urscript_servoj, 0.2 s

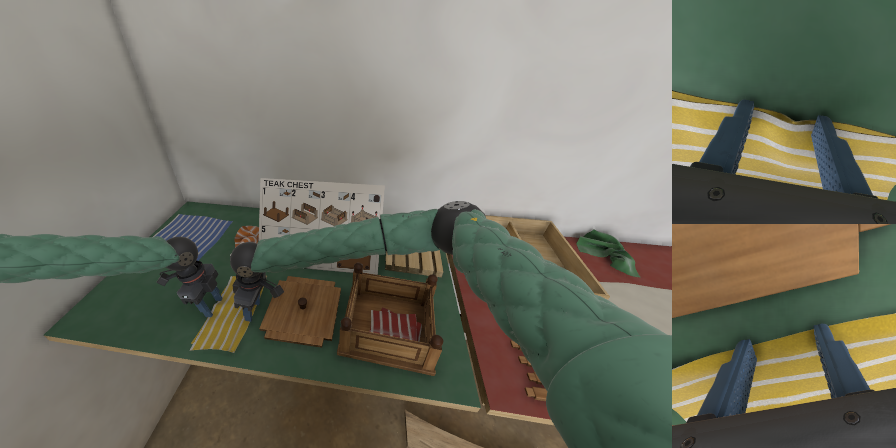R joints 75 14 -101 94 73 -69 10, 694 171 14, 3 13 -99, -96 28 0, 48. L joints 92 51 -122 103 93 -53 -59, 722 289 14, -5 -17 -98, 96 -29 0, 48. Torso joints 744. Camera 151 -7 717, 79 -10 -60, -13 -99 0
servoj([1.3112, 0.2393, -1.7606, 1.6363, 1.2664, -1.2065, 0.1745]) # right
rq_move(144) # right
servoj([1.5996, 0.8883, -2.1349, 1.7917, 1.6225, -0.9334, -1.0232]) # left
rq_move(143) # left
set_torso([0.744])

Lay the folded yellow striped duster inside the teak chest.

servoj([1.3105, 0.2391, -1.7617, 1.6361, 1.2655, -1.2063, 0.1748]) # right
servoj([1.5979, 0.8850, -2.1345, 1.7933, 1.6179, -0.9313, -1.0168]) # left
